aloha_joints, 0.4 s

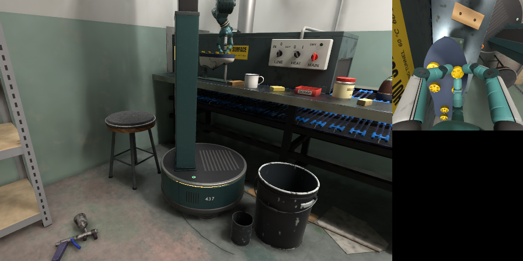R joints -86 3 94 -36 -81 -112, 164 339 884, -1 0 -100, -94 -33 1, 23, tips 0 -20 151, 17 10 151, -18 10 151. Torso joints 823. Base. Camera -197 -1219 910, 11 93 -35, 99 -11 3
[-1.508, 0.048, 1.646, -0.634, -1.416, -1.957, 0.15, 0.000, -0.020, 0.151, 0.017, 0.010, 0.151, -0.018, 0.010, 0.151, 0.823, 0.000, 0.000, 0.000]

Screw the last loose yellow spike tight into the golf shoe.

[-1.507, 0.226, 1.416, -0.658, -1.909, -1.260, 0.16, 0.000, -0.021, 0.151, 0.018, 0.010, 0.152, -0.018, 0.011, 0.151, 0.823, 0.000, 0.000, 0.000]
